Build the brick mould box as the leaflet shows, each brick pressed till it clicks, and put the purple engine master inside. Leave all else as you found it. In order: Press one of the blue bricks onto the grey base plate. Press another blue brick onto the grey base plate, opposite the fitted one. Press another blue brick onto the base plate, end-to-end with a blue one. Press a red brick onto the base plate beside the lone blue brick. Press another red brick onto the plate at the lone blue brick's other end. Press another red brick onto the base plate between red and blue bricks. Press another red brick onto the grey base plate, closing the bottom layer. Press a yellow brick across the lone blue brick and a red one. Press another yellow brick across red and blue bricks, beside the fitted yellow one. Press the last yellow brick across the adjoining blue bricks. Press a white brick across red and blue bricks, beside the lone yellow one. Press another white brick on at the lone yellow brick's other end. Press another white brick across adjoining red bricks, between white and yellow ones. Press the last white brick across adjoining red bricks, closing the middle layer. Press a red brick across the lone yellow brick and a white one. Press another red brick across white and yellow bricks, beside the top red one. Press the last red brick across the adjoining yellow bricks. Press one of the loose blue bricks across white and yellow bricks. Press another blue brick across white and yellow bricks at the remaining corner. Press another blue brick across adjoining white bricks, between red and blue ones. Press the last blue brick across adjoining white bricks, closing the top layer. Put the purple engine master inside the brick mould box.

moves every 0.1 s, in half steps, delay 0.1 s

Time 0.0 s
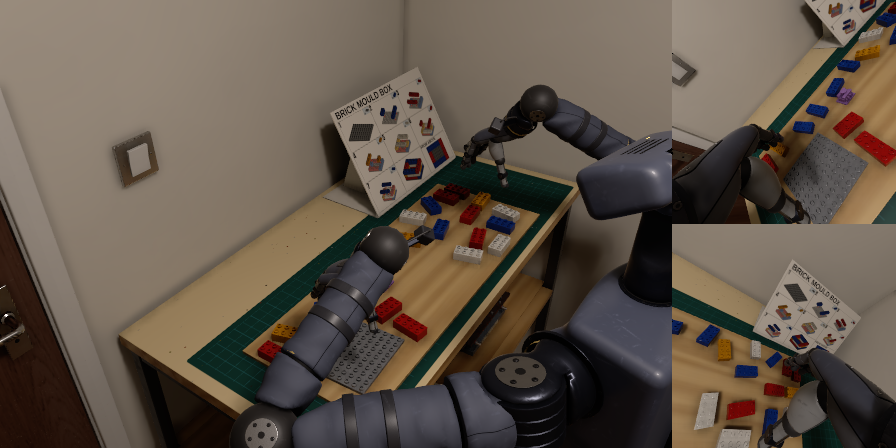C533 R577658545500600500441500581096t515488623i521606624m504606625r487607622l472604602e661652521 L499672447500600500559500419096t515512623i521394624m504394625r487393622l472396602e470655367

hold
E497510
E488533
E480558
E475570
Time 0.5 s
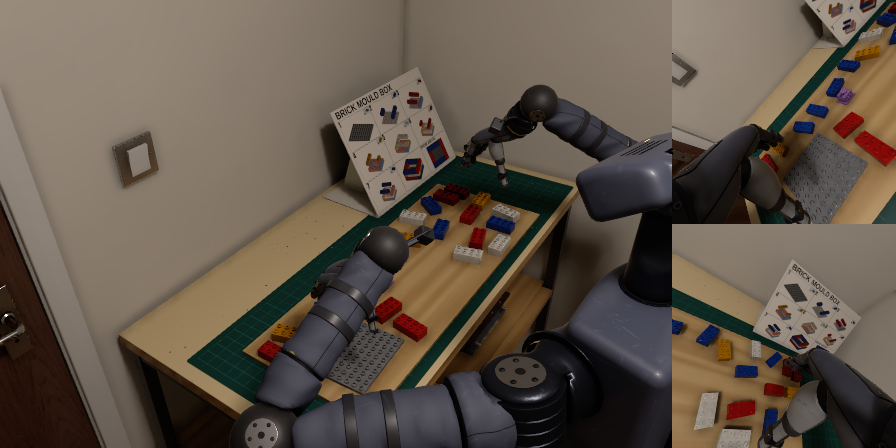C533 R577658545500600500441500581096t515488623i521606624m504606625r487607622l472604602e661652521 L499672447500600500559500419096t515512623i521394624m504394625r487393622l472396602e470655367

E480559
hold
hold
hold
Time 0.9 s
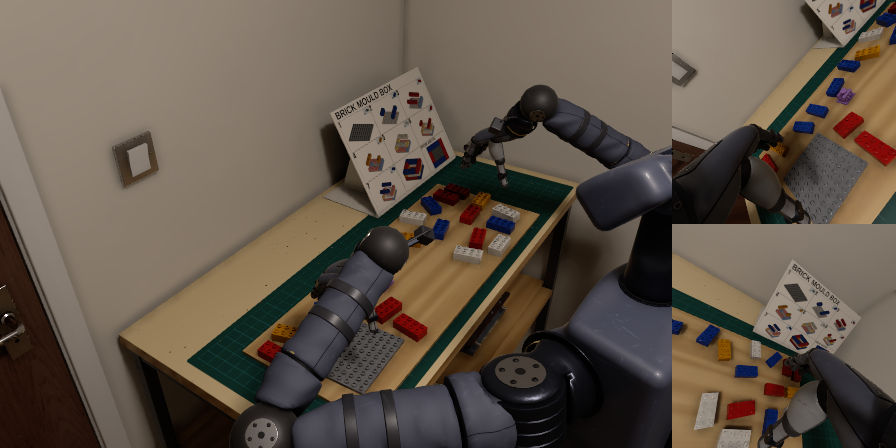C533 R577658545500600500441500581096t515488623i521606624m504606625r487607622l472604602e661652521 L499672447500600500559500419096t515512623i521394624m504394625r487393622l472396602e470655367

hold
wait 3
R500496500 L500498500
R500488500e500490500 L500488500e500490500
R500478500e500478500 L500476500e500476500
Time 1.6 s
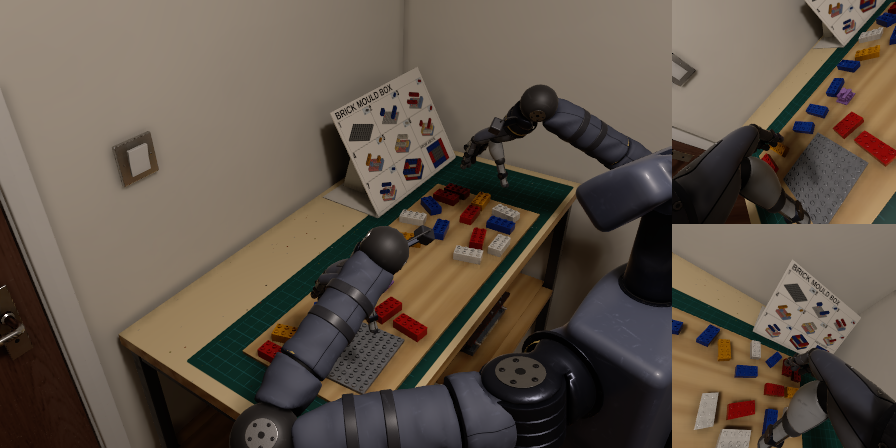C533 R577658545500600500441500581096t515488623i521606624m504606625r487607622l472604602e661651521 L499671447500600500559500419096t515512623i521394624m504394625r487393622l472396602e470654367

R501468498e503466499 L501466498e501464498
R501458498e502456501 L501458498e501456498
R500446500e499450502 L500448500e500450500
R500440500e495448501 L500442500e500448507
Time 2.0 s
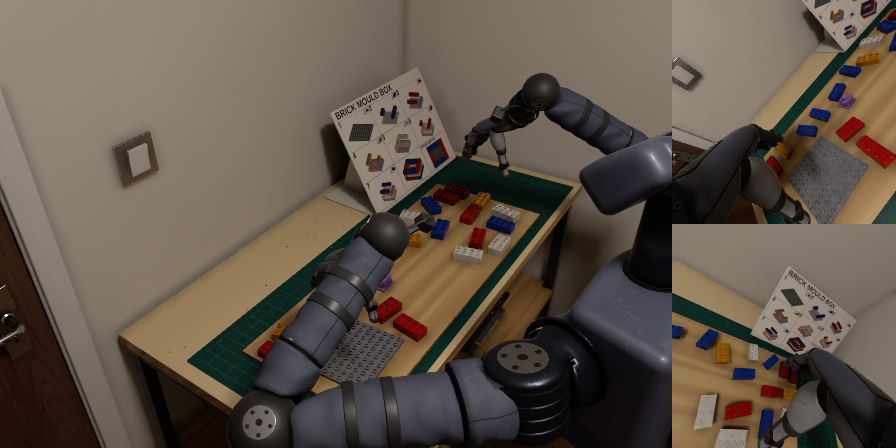C533 R577650545500600500441500581096t515488623i521606624m504606625r487607622l472604602e661641521 L499663447500600500559500419096t515512623i521394624m504394625r487393622l472396602e470645367

R500448500e497452501 L500448500e500454504
R500458500e500456500 L500456500e501458503
R500460500e500458500 L500458500e500460500
R500456500e500458500 L500458500e500458500
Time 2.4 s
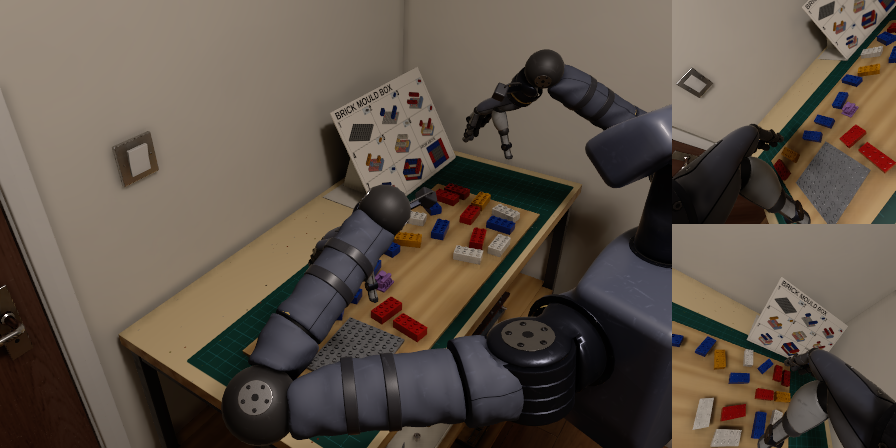C533 R577639545500600500441500581096t515488623i521606624m504606625r487607622l472604602e660631521 L499652447500600500559500419096t515512623i521394624m504394625r487393622l472396602e470635367

R500462500e500464500 L500464500e501462498
R500460500e500462500 L500460500e500460500
R500458500e500458500 L500458500e500458500
R500460500e500458500 L500460500e500460500
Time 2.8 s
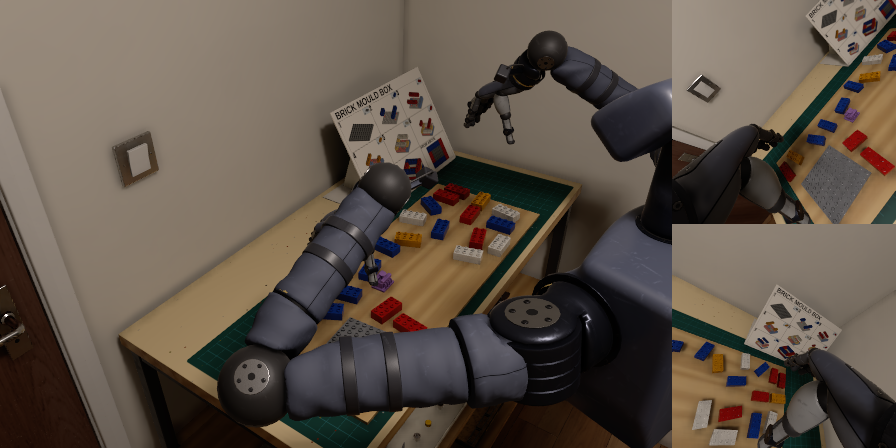C533 R577629545500600500441500581096t515488623i521606624m504606625r487607622l472604602e660623521 L499643447500600500559500419096t515512623i521394624m504394625r487393622l472396602e470626367

R501462498e500460500 L500462500e500462500
R501462498e500462500 L500462500e500462500
R500462500e500464500 L500462500e500462500
R500464500e500464500 L500464500e501464498
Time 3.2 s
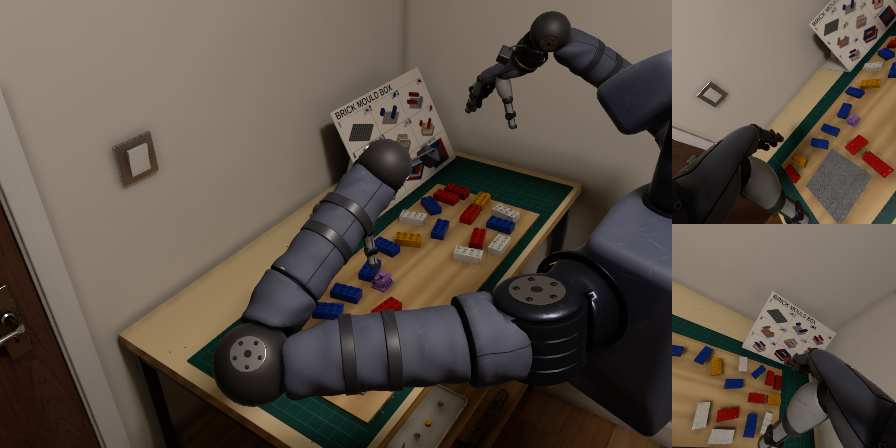C533 R577621545500600500441500581096t515488623i521606624m504606625r487607622l472604602e660614521 L499634447500600500559500419096t515512623i521394624m504394625r487393622l472396602e470618367

R500464500e503462499 L500464500e501462498
R500468500e505460499 L501466498e500460496
R500476500e504470500 L501476498e501466494
R500486500e500486500 L500488500
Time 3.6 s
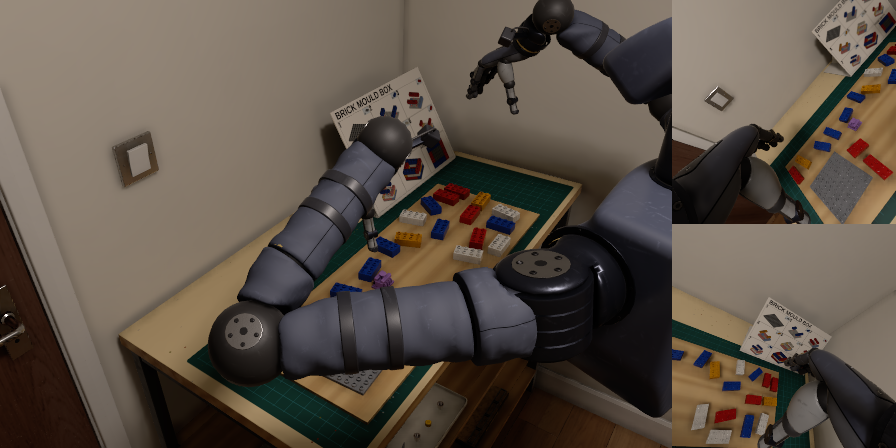C533 R577614545500600500441500581096t515488623i521606624m504606625r487607622l472604602e661606521 L499627447500600500559500419096t515512623i521394624m504394625r487393622l472396602e470609366

R500496500 L500496500
hold
hold
hold
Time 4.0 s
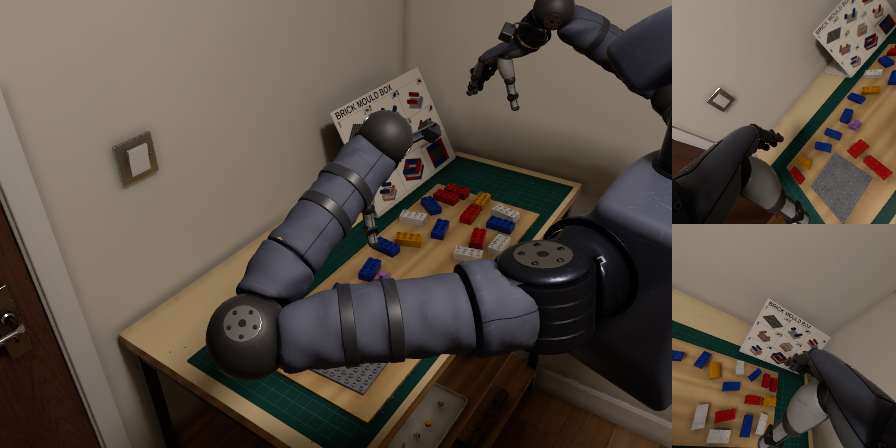C533 R577613545500600500441500581096t515488623i521606624m504606625r487607622l472604602e661606521 L499626447500600500559500419096t515512623i521394624m504394625r487393622l472396602e470609366

hold
B500500506
B500500521
L498500499 B500500539
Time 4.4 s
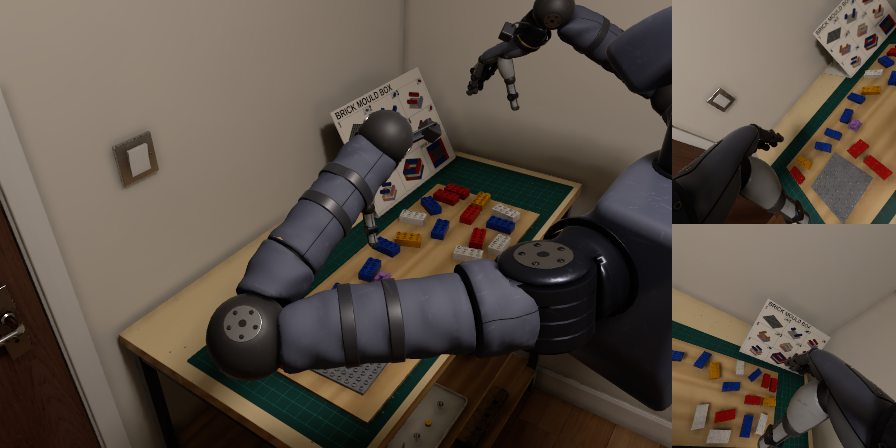C533 R576613545500600500440500580096t515488623i521606624m504606625r487607622l472604602e658606522 L499626446500600500560500420096t515512623i521394624m504394625r488393622l472396602e471609363

R495498497 B500500551
R493498496 L496500495 B500500553
L498500496 B500500545
B500500529
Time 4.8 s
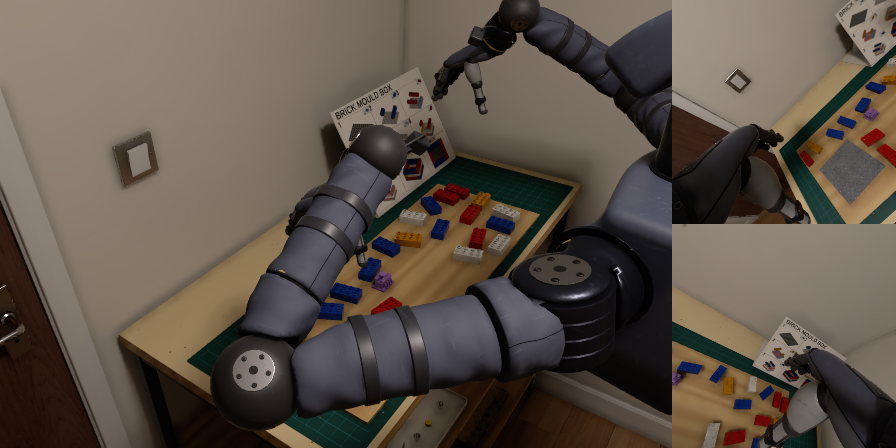C533 R553613538500600500429500570096t515488623i521606624m504606625r487607622l472604602e637606528 L491626429500600500571500430096t515512623i521394624m504394625r487393622l472396602e477609343

L505498504
R509500505 L505498507
hold
R500500500
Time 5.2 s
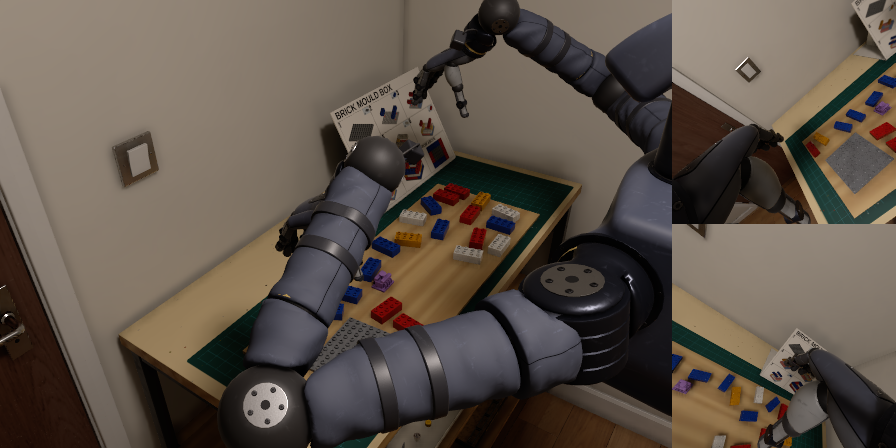C533 R549613537500600500427500568096t515488623i521606624m504606625r487607622l472604602e635606529 L491626426500600500573500432096t515512623i521394624m504394625r487393622l472396602e478609340

hold
L500500497
hold
hold
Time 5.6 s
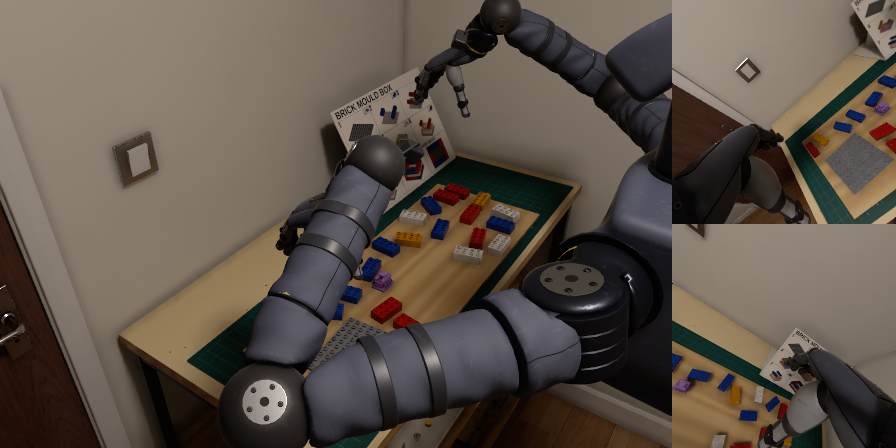C533 R548613536500600500427500568096t515488623i521606624m504606625r487607622l472604602e635606529 L491626425500600500573500432096t515512623i521394624m504394625r487393622l472396602e478609341

hold
hold
hold
Li501500500r500505501
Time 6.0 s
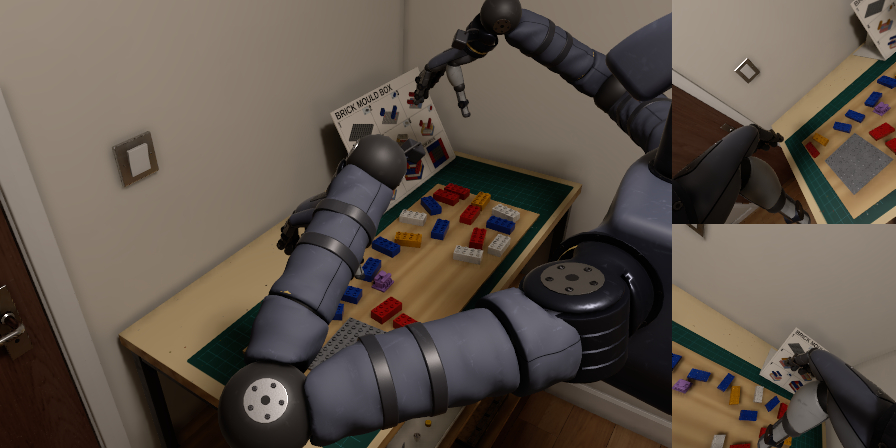C533 R549613536500600500427500568096t515488623i521606624m504606625r487607622l472604602e635606529 L491626426500600500573500432096t515512623i521394624m504394625r487393622l472396602e478609341

Lm501500500r500528499l501515506
Li502500500m502500500r501560477l505546502
Lr502559452l507563478
Lr504534448l506547454
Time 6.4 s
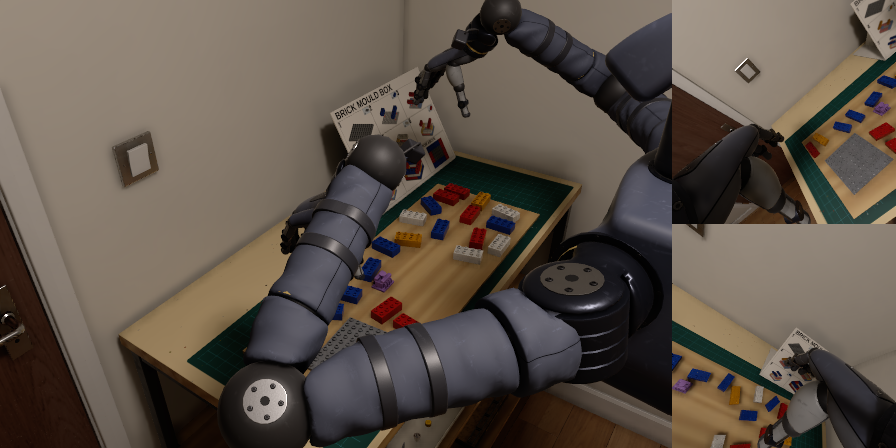C533 R549613536500600500427500568096t515488623i521606624m504606625r487607622l472604602e635606529 L491626426500600500573500432096t515512623i523395624m506394625r488452599l475443603e478609341

Lr502508467l504519457
Ll500500479
Ll500498495
Ll501500498
